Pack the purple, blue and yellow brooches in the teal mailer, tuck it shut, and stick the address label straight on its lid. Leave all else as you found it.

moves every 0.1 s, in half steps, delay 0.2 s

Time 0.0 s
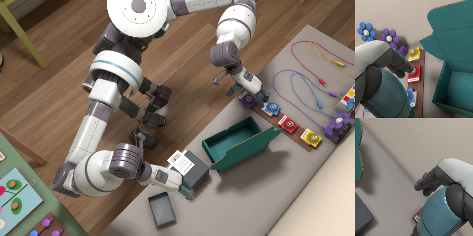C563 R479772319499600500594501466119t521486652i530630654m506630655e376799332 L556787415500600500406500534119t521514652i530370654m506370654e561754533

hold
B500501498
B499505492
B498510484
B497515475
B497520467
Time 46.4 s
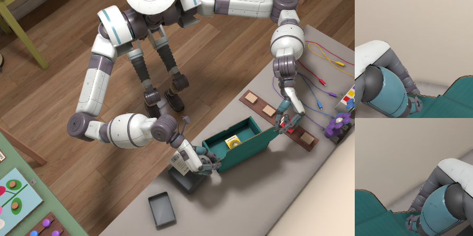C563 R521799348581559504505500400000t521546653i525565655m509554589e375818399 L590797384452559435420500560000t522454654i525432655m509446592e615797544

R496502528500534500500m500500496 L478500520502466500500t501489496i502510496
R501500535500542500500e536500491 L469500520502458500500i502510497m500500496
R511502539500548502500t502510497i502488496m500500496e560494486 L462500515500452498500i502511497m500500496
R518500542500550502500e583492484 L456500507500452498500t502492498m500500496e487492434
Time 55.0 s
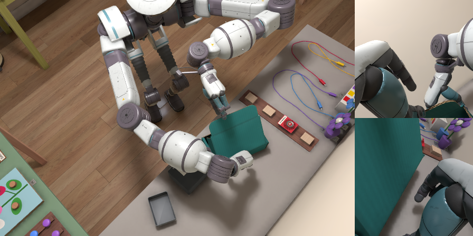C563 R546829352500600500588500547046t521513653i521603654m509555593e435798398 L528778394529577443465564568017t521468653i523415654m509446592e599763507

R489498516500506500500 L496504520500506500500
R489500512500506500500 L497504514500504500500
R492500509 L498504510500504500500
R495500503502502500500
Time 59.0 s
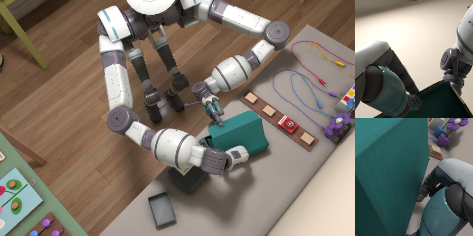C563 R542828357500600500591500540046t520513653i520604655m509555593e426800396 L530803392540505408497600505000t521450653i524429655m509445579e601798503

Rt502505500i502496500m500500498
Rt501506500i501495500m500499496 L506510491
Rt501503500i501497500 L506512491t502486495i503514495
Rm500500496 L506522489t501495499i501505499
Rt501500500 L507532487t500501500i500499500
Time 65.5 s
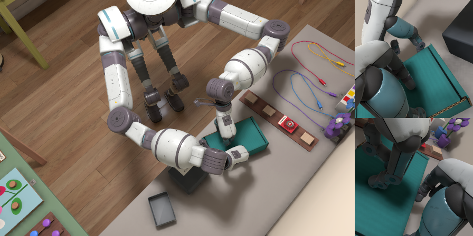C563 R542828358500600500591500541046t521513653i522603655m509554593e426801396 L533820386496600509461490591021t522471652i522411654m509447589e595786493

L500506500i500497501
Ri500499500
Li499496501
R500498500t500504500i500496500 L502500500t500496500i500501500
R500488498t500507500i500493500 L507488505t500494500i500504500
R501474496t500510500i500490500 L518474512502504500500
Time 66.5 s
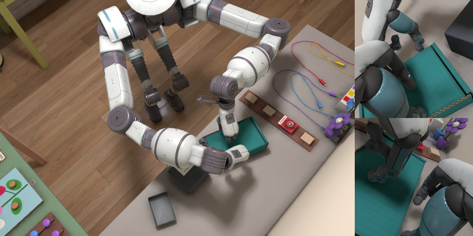C563 R542822357501600500591499540029t521523653i522592655m509554593e425797395 L537814389496599510465489593021t522471653i522413655m509446593e599784499

R415466516495536473500t500503500i500496500m500500501e333526491 L556478527494540501500t500502500i500498500
R402470521496540469500t500504500i500498500m500500501 L553478521494538501500i500499500
R397474526496542467500i500496500 L553484511493536503500
R399476527496542467500t500499500i500499500 L553488498493534503500
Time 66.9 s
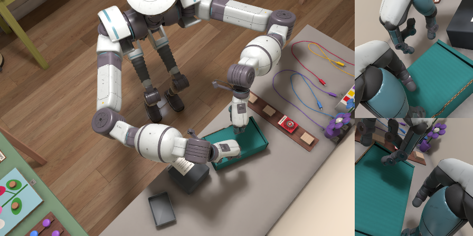C563 R529813359515599495597487522027t521524653i522589655m508554593e395802394 L548808395498600506491494599018t522469653i523416654m508446592e606786512

R399476527497542465500t500501500 L554494484496534501500
R396482530496542467500t500501500 L551494478496534501500
R387492532496540469500e338514567 L548494475494534501500
R385500534496536471500e346508577 L547492477494532501500
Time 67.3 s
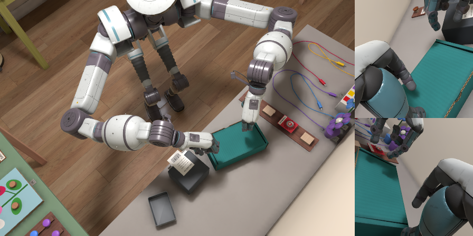C563 R509807365534592484593464493025t521526653i522588655m509554593e360807402 L559806394498600503516498599020t522470653i523414655m508446592e608790516

R381508535495534473500e349504590 L549492477494532501500
R380514537495534473500 L549494477494532501500
R380516537495536473500 L549496477494532501500
R394522532497534475500 L543496478496530501500
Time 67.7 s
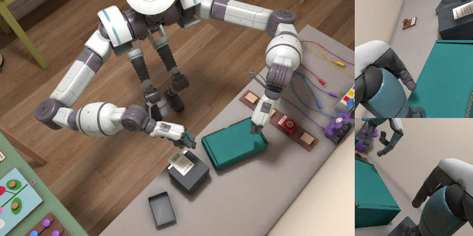C563 R486807371546583469579445471023t522527653i522588655m509554593e329809420 L569804389498600498539502592020t522470653i523414655m508446592e607792514

R420528523496532477500 L534494484496522499500
R451532511498528479500 L523498488498514500500
R481530502499520484500
R497522495500514490500
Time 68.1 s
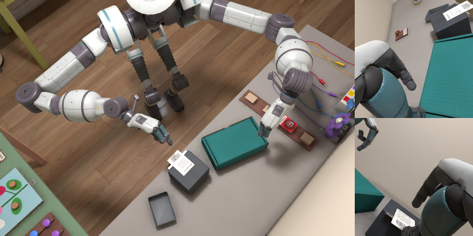C563 R466811377552573455559432457023t522527653i522588655m509554593e311807437 L577803386497600495556506583020t522470653i523414655m508446592e605794510

R501512494
R501502496498502500500
hold
hold
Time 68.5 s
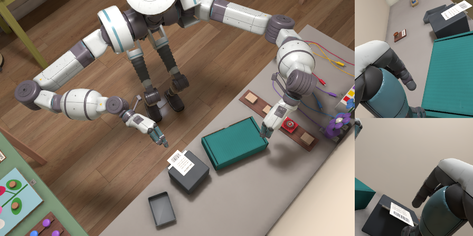C563 R465814376552569451550428452023t522527653i522588655m509554593e311809438 L578803385496600496557506582020t522470653i523414655m508446592e605794509

R507512493498500498500t500503500i500497500
R515522485495500495500t500505500i501495500e512522490
R525532476491500492500e520538484 Le500494502
R531534469490502490500t500504500i501495500
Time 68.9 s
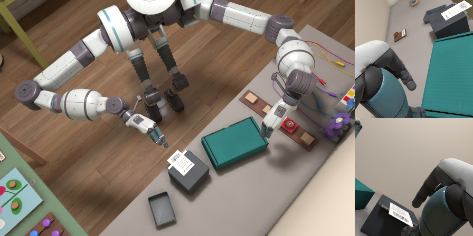C563 R466816376553568450550427453022t522529653i522587655m509554593e312811437 L578803385497600496557506582020t522470653i523414655m508446592e605794509

R535530466494500491500t500504500i500495500
R538518465497500495500t500504500
R535508468t499504500i500495500
R527504475t500504500i501495500
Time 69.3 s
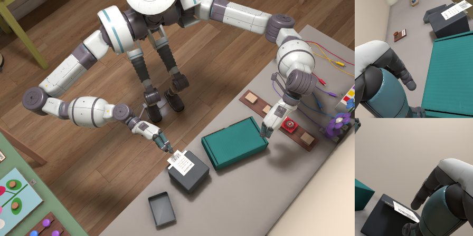C563 R473821369557562446545422457013t522534653i523581655m509554593e319822432 L578803385497600496557505582020t522470653i523414655m508446592e605793509

R513502484t500504500i501495500
Rt500504500i501495500
Rt500504500i500495500
Rt500504500i500496500
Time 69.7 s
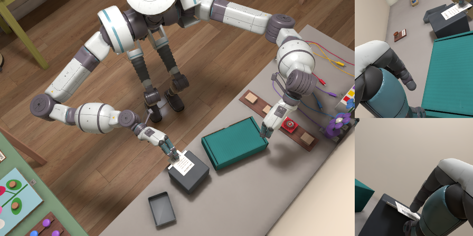C563 R477822364557562446545422458006t522538653i524575655m509554593e323825429 L578803385497600496557506582020t522470653i523414655m508446592e605793509

Rt500505500
Rt499500500
Rt500504499i501496499m500500499
Rt500502500i501497500m500501500
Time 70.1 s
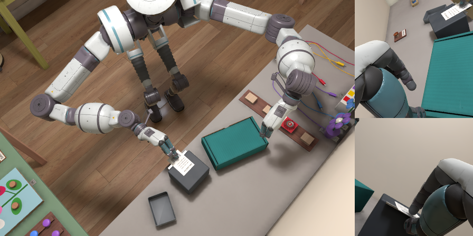C563 R477822365557562446545422458000t522543653i524571655m509554593e323825429 L578803385497600496557506582020t522470653i523414655m508446592e605793509

Rt500505500i500496500
Ri500501500m500500501
Rt500505500
Rt500501499i500497499
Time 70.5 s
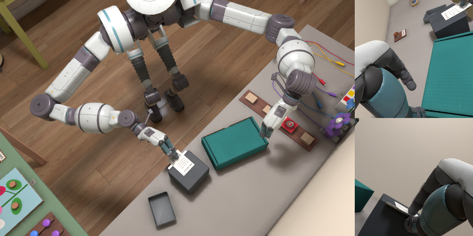C563 R477822365557562446545421458000t521545653i524569655m509555593e323825429 L578803385497600496557506582020t522470653i523414655m508446592e605793509

Rt501503499i501492499m500500498
Rt501506498i502488497m500499496
Rt501509497i502488496
R502502500500500500500i502490496m500500496
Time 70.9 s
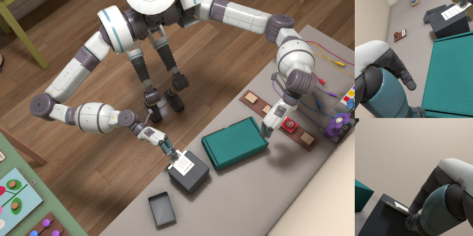C563 R477822365557562446545421458000t521547653i524569655m509555592e323825429 L578803385497600496557506582020t522470653i523414655m508446592e605793509

R502502500m500500496
R502492498m500500496
R505476497t500506498m500500496
R507454495i501490497m500500496e505476485
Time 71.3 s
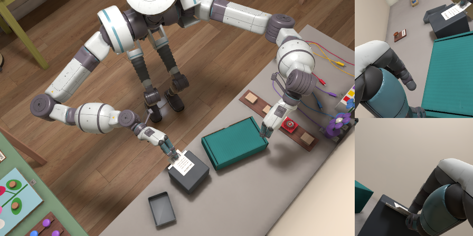C563 R477822364557562446545421458000t522549652i525568655m509554587e323825429 L578803385497600496557506582020t522470653i523414655m508446592e605793509

R507436495m500500496e508470481
R511430498t501505499m500500496e515474478
R520434502498504498500e528488473
R548450514499510496500m500501497e562520455
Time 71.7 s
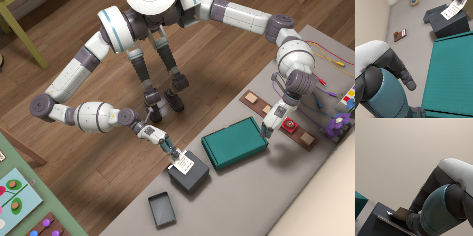C563 R479812363557562446545421458000t521550652i525566655m509554582e325820425 L578803385497600496557506582020t522470653i523414655m508446592e605793509

R580470530500518492500e602552439
R602486543500522490500e637566429
R611492549498526489500e659566432
R612496551498526489500e677566440
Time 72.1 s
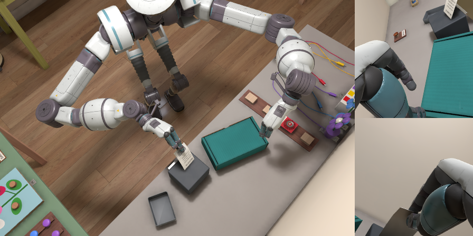C563 R490803367555559441538420454000t521550652i525566655m509555579e343828414 L578803385497600496557505582020t522470653i523414655m508446592e605793509

R612498553498526487500e688568456
R612504551498526487500e693562472
R612504551498528489500e695550486
R614508551498528489500e694540498
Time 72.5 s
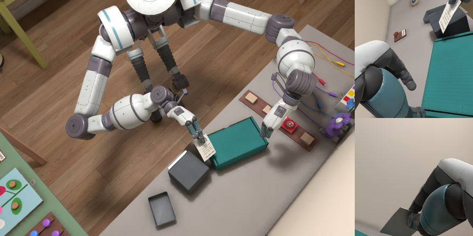C563 R512801377548555432523417449000t521550652i525566655m509555579e380841405 L578803385497600496557505582020t522470653i523414655m508446592e605793509

R616510552498528489500e689532512
R601512547500524490500e659522520
R576510536500518492500e616512521
R541506520499510496500
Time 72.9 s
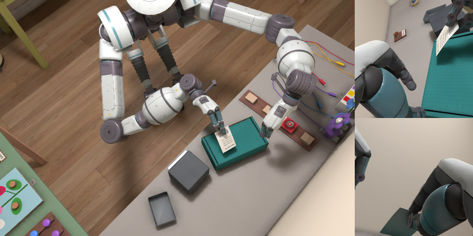C563 R535803387539551423507415447000t521550652i525566655m509555579e417847407 L578803385497600496557505582020t522470653i523414655m508446592e605793509

R515502507
hold
hold
R500506502 L489504494502504498500
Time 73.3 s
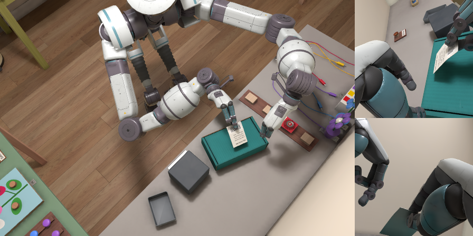C563 R542804390535550421501415447000t521550652i525566655m509555579e425848408 L578803385497600496557506582020t522470653i523414655m508446592e605793509

R500514502 L476508487508508500500
R495526503500500502500 L452514476514512501500
R491536502499502504500 L435518467518516500500
R493542503e487516505 L424524462520518500500e451486421
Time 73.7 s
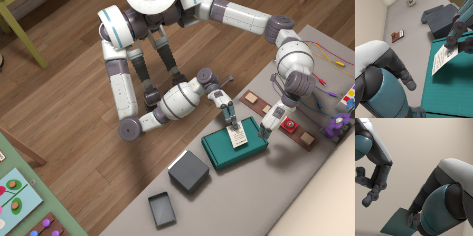C563 R542805391535550421501415447000t521550652i525566655m509555579e424849409 L575804384496600499560503580020t522470653i523414655m508446592e602793504

R498542502e485514505 L426524465520518500500e448484422
R500542500500500502500 L442528476516514499500
R500540498 L460532486512510500500
R502530498 L482536498
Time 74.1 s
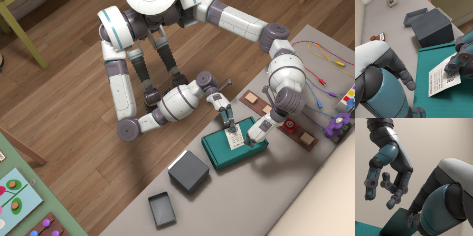C563 R541814391534550420502415448000t521550652i525566655m509555579e422853410 L560809377497599514569492572020t522470653i523414655m508446592e592790489

R502518498 L493538507502502500500
R502510498 L498530508
R500504500 L499522506
L498514502
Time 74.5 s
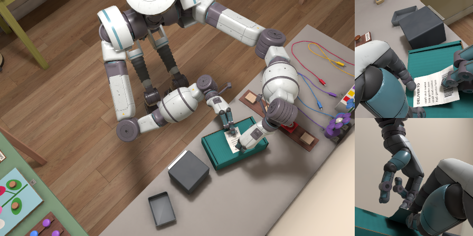C563 R541819391533550420503415448000t521550652i525566655m509555579e420855412 L556816377497598518572489569020t522470653i523414655m508446592e591794488

R500500498 L498514500
L500510500
R501502496 L500510500
R500500498
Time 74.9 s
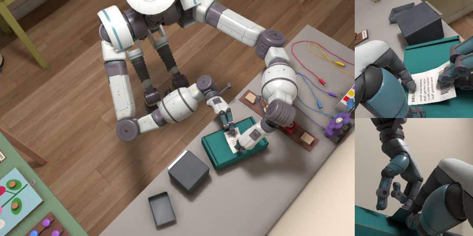C563 R541820390533550420503415448000t521550652i525566655m509555579e420855412 L556820377497598518572489569020t522470653i523414655m508446592e592796488

hold
Rt502505498m500501500
hold
hold
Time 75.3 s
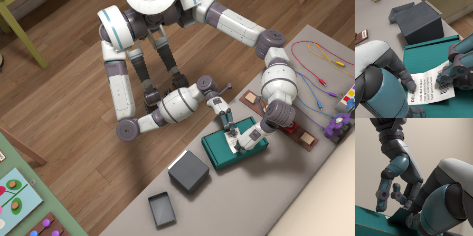C563 R541820390533550420503415448000t521550652i525566655m509555579e420855412 L556820377497598517572490569020t522470653i523414655m508446592e592796488

L502508500
L502510500i499499500
L502512502
hold
